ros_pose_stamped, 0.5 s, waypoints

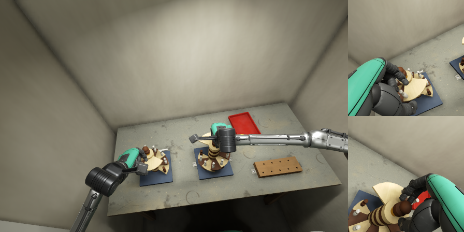R 508 -2 1077, 0 -1 -100, 98 -19 0, 30, tips 9 24 123, 25 67 125, 5 70 125, -10 42 57, -22 42 51. L 422 291 1136, 0 -26 -97, -100 0 0, 20, tips 15 -22 124, 15 -71 125, 6 -43 74, -10 -41 66, -21 -39 59. Base. Camera 158 139 1741, 62 2 -79, -11 -99 -12
right_pose: {position: {x: 0.5078, y: -0.0017, z: 1.0774}, orientation: {x: 0.772, y: 0.636, z: -0.003, w: 0.003}}
right_gripper: {position: 0.0299}
right_thumb: {thumb_x: 0.0086, thumb_y: 0.0239, thumb_z: 0.1233}
right_index: {index_x: 0.0247, index_y: 0.0672, index_z: 0.1246}
right_middle: {middle_x: 0.0046, middle_y: 0.0704, middle_z: 0.1252}
right_ring: {ring_x: -0.0100, ring_y: 0.0423, ring_z: 0.0568}
right_little: {little_x: -0.0222, little_y: 0.0415, little_z: 0.0514}
left_pose: {position: {x: 0.4224, y: 0.2911, z: 1.1356}, orientation: {x: 0.701, y: -0.701, z: 0.093, w: 0.091}}
left_gripper: {position: 0.0200}
left_thumb: {thumb_x: 0.0153, thumb_y: -0.0222, thumb_z: 0.1240}
left_index: {index_x: 0.0155, index_y: -0.0713, index_z: 0.1251}
left_middle: {middle_x: 0.0061, middle_y: -0.0432, middle_z: 0.0741}
left_ring: {ring_x: -0.0100, ring_y: -0.0406, ring_z: 0.0658}
left_little: {little_x: -0.0211, little_y: -0.0393, little_z: 0.0592}
base: {forward: 0.0000, left: 0.0000, turn_left: 0.000}

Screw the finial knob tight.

right_pose: {position: {x: 0.5016, y: -0.0429, z: 1.1433}, orientation: {x: 0.770, y: 0.638, z: 0.009, w: -0.011}}
right_gripper: {position: 0.0455}
right_thumb: {thumb_x: 0.0134, thumb_y: 0.0162, thumb_z: 0.1243}
right_index: {index_x: 0.0241, index_y: 0.0765, index_z: 0.1250}
right_middle: {middle_x: 0.0055, middle_y: 0.0777, middle_z: 0.1252}
right_ring: {ring_x: -0.0100, ring_y: 0.0402, ring_z: 0.0639}
right_little: {little_x: -0.0218, little_y: 0.0395, little_z: 0.0563}
left_pose: {position: {x: 0.4220, y: 0.2912, z: 1.1357}, orientation: {x: 0.701, y: -0.701, z: 0.093, w: 0.091}}
left_gripper: {position: 0.0197}
left_thumb: {thumb_x: 0.0151, thumb_y: -0.0221, thumb_z: 0.1240}
left_index: {index_x: 0.0154, index_y: -0.0702, index_z: 0.1251}
left_middle: {middle_x: 0.0060, middle_y: -0.0432, middle_z: 0.0743}
left_ring: {ring_x: -0.0102, ring_y: -0.0407, ring_z: 0.0650}
left_little: {little_x: -0.0212, little_y: -0.0393, little_z: 0.0590}
base: {forward: 0.0000, left: 0.0002, turn_left: 0.000}
